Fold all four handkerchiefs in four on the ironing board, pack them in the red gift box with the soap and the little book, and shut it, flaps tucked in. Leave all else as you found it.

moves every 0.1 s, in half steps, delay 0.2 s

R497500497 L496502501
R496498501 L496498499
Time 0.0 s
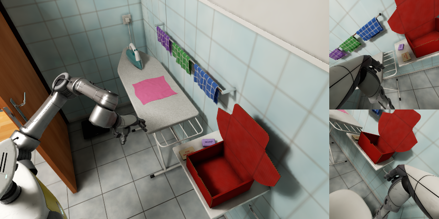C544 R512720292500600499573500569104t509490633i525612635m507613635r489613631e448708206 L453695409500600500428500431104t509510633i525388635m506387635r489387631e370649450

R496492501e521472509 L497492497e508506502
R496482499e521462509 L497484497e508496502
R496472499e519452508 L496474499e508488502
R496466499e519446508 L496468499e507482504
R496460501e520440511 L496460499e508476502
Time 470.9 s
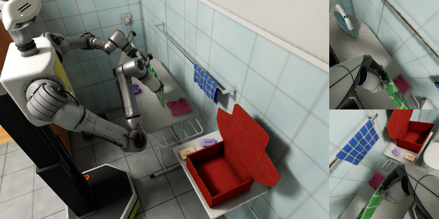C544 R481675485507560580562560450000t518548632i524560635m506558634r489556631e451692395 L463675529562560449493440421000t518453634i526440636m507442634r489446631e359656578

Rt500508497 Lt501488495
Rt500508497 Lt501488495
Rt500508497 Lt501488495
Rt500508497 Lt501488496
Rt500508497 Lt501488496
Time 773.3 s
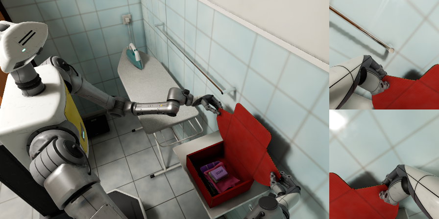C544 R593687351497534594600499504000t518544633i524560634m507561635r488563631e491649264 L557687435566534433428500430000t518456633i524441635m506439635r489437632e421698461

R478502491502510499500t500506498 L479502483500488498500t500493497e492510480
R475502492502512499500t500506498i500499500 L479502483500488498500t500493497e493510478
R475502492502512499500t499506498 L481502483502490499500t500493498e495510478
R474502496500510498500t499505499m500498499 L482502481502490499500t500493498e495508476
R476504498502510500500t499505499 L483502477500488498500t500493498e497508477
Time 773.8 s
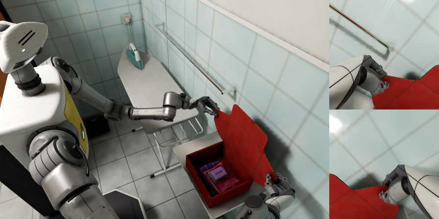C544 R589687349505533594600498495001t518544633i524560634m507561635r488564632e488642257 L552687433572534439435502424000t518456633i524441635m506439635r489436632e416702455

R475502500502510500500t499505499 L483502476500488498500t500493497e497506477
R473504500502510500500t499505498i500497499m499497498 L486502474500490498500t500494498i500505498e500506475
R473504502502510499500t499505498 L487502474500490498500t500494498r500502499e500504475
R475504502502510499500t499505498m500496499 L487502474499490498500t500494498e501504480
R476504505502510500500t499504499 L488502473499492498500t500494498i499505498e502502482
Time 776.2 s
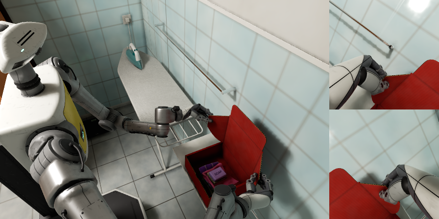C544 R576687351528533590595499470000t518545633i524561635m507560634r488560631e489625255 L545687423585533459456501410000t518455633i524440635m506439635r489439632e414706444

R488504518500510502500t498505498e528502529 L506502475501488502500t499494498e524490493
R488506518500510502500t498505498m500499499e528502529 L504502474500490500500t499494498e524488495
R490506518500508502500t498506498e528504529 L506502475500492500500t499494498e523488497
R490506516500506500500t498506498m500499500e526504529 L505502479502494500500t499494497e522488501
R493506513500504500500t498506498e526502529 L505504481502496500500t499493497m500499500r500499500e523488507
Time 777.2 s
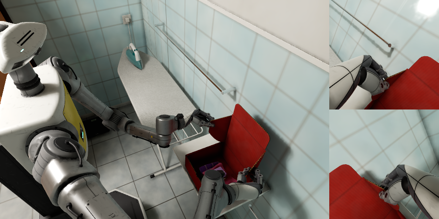C544 R573687355540534585591500458001t517544633i524562635m507560634r488560631e494621260 L546687417589534470468500405000t517457633i525440635m506440635r489440630e420703441

Rt499507498m499499500 Lt500493497m500501499
Rt499507498 Lt500493497
Rt498506498 Lt500493498m500499500
Rt498506498 Lt500492498
R497506503500500500500t498506497 L501502494501500502500t500493498m500501500
R497506505502500500500t498506497 L502502492t500493498
R494508507504502499500t498506498 L503502488500498500500t500493498
R490508508507504497500t498506498 L503502486500494500500t500493497m500499500e518490502
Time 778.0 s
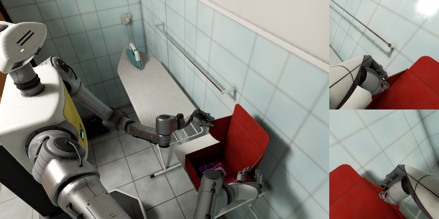C544 R573687356541533585590500457001t518544633i524562635m506560635r488560631e494622260 L546687416589534470469500405000t517457634i525440635m506440635r489440630e420703441

R488510509507506496500t498506498 L504504482501492502500t500492497e524486504
R489508512509506496500t498507498 L505502481501492502500t500493497m500501499e526486502
R489508514509506496500t498506498 L503502480500492500500e525486500
R486508515509506496500t498506498 L505502481500492500500e525486500
R486508515509506496500t498506498 L505500481502492500500e527484500
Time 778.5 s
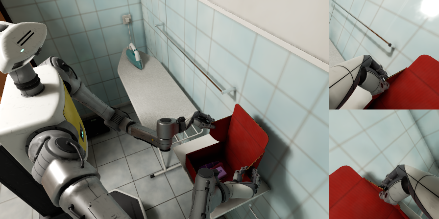C544 R571687357547526584587500451002t517543633i524562635m506561635r488560631e495627261 L546687414591534477476500403001t517457634i525440635m506440634r489440630e424701439

R486508515509506496500t498506498 L505500481502492500500e527484498
R487506513507508496500t498506498 L505500481500492500500e525482498
R488506516507508496500t498506498 L503498478500494502500t501491497i499507497m500499501e525482498
R490504516507506496500t498506498 L505498479501494502500e527482498
R490504516505504497500t498506498 L505498479502494500500e527482498
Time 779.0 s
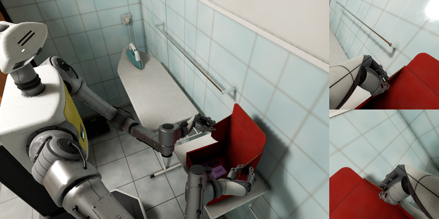C544 R568688360557519580582500442003t517543633i525563636m506563635r488560631e496633264 L547688410593535486485500401003t517458634i525438635m506440635r489440630e428698437

R492504517505504497500t498506498 L507498479500494500500e527480498
R492504517505504497500t498506498 L506498481500496500500e525480500
R492504517505504497500t498506498 L506500483502498500500e524482504
R494504515t498507498 L506500485502500500500e522484509
Rt498507498 Le518486510
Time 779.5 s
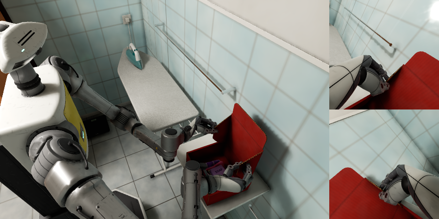C544 R567688362562515577578500437006t517542633i525564636m506564636r488560631e497638267 L548687408593535493492500400005t517459634i525437636m506438635r489440630e434694436

Rt498508498 L502500490500502500500
Rt498508498i499491497
Rt498508497
Rt498509497
Rt498508497
Rt498508498
Rt498508498
Rt498508498
Rt499504499i500496499m500497499 Lt501495499i499505499
Rt500501500i500499500m500499500 Lt500501500i500501500m500501500
Rt500500499i499500500m500500499 Li500499500m500499500r500499500
Ri499500500m500501500r500501500
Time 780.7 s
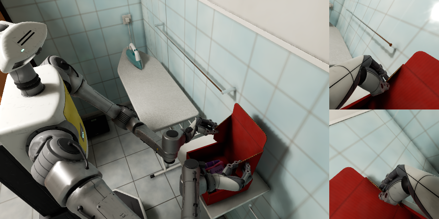C544 R567688363562514577578500437008t517541634i525565636m506565636r488560631e497639267 L549687408594535494493500400006t517459634i525436636m506438636r489440630e435693436

R500502502500498500500t500500499r500502500 Lt500500499i500499500m500498500r500498500
Rt500499500i500500499m500501500r500502500 Lt500501500r500498500
Rt499497500i500501499m500503500r500503500 Lt499503500i500497500m500497500r500496500
R498502500i500501499 Li500497499r500497500
hold
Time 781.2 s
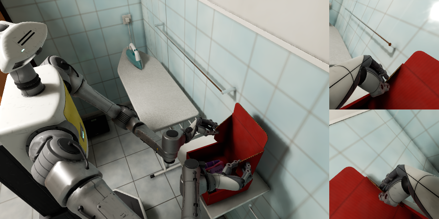C544 R567688364562514577578500438013t517539633i525569636m506568636r488563630e498639268 L549687407594535493492500400012t517461634i525433636m506435636r489437630e435693436

Lm500499500
Rt499496500i500501499m500503499r500505500 Lt499504500i499498500m500497500r500496500
Rr500506501 Lm500496499r500495501
Rt499496501i500500499 Lt499504500
Ri499498499m500499500 Li500500499m500499500
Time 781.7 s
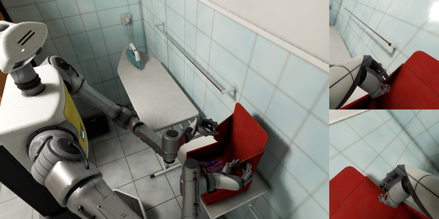C544 R567688364562514577578500438020t516535633i525572636m506571636r488567631e498639268 L549687407593535493492500400019t516465634i525429635m506432635r489433631e435693436

Rt499496500i499500499m500501500r500504500 Lt499504500i500497499m500497500r500496500
hold
Rt499496500i500501500m500503500r500504500 Lt499505500i500496500m500496500r500495500
Rt499497500i500501500m501503500
Rm501503500
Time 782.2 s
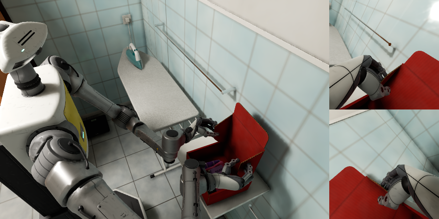C544 R567688364562514577578500438028t515530634i525574635m506573635r488573631e498639268 L549687407593535493492500400029t515471634i524424635m506427635r489427631e435693436

Rm500501500
Rt500499500
Li501501501
Ri500498500m500499500 Li501502501m500500501
hold
Ri500497500 Li500503500
hold
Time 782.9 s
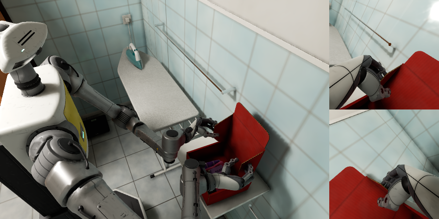C544 R567688364562514577578500438033t515527634i525576635m506576635r488575631e498639268 L549687407593535493492500400034t515473634i525423636m506425636r489425631e435693436

Lm500500499
Ri499497500
R496502499 L499500494i499502499
R495502503 L500500492e514490511
R495502505i500497500 L500500490i499502499e517486516
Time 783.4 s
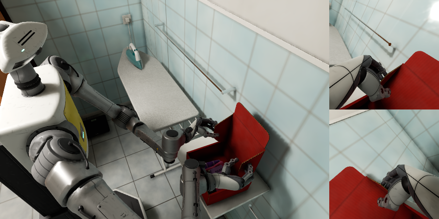C544 R567688364562514577578500438032t515527634i525575636m507575635r488575631e498639268 L549687407593535493492500400033t515474634i525424636m506425635r489425631e435693436

R494500509m500499500 L501500488i500503500e517486514
R491500510 L501500486e516486510
R491500510i500497499 L500500484e517486508
R492500508 L499500485e514486509
R492500506 L499500487e516486512
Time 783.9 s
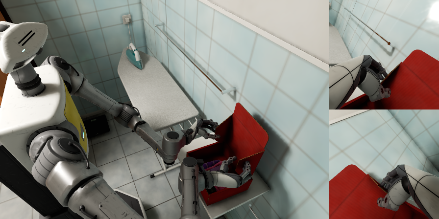C544 R565688367562515577578500438032t515527634i525575636m507575635r488575631e498640269 L549688404594535493492500400033t515474634i525424636m506425635r489425631e439690438

R493500503 L500498492e512488511
R496500501 L499498494
Li500503499
hold
Li500504499
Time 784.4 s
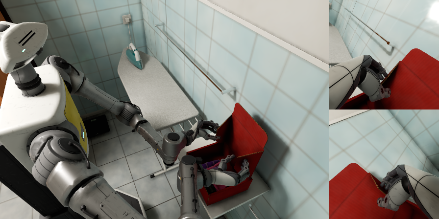C544 R564688368562514577578501438032t515527634i525575636m507575635r488575631e499641270 L550687403594535493492500400033t515474634i525424636m506425635r489425631e441689438

hold
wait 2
R498502501i499497499 L500500492e508490508
R497502505 L503500488e514484509
R496500509 L505500487e517482508
R496500509 L505502487e517484506
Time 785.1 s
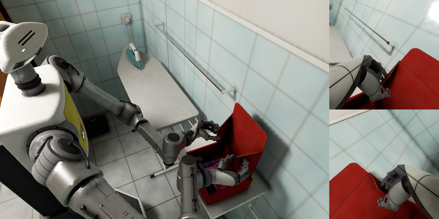C544 R564688369562514577578500438032t515527634i525575635m507575635r488575631e499641270 L550687402594535493492500400033t515474634i525425635m506425635r489425631e442687439

R495500511i500496499 L505500487e517484506
R496502509 L505500487e515484506
Li500502500e511488507
R498502500
hold
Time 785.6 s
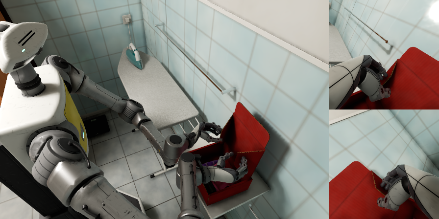C544 R563688371562514577578500438031t515527634i525574635m507575635r488575631e500642272 L551687400594535493492500400032t515474634i525425635m506425635r489425631e445684439

Ri500498500
R499500498
hold
Ri500498500
Li499501499
hold
Ri500499500
Li500501500
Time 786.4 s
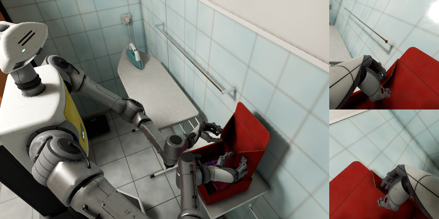C544 R563688372562514577578500438031t515527634i525574635m507575635r488575631e500642272 L551687400593535493492500400033t515474634i524425635m506425635r489425631e445684439

hold
R499502494 L498500500
R500502490 L495500503e506492520
R502500484 L492500508e504492526
R502500482500498498500 L491500512i500502500
